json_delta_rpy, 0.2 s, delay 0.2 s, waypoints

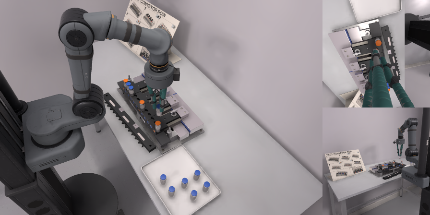R 469 -68 1018, 1 0 -100, -79 -62 -1, 21. Base. Camera 209 -660 1746, 27 60 -75, 92 -40 1

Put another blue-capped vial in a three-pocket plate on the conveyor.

{"arm": {"position": {"x": -35.8, "y": 162.0, "z": -18.1}, "rotation": {"roll": 0.2, "pitch": 0.7, "yaw": -0.2}, "grip": 0.13}, "base": {"forward": -0.7, "left": -0.1, "turn_left": 0.0}}
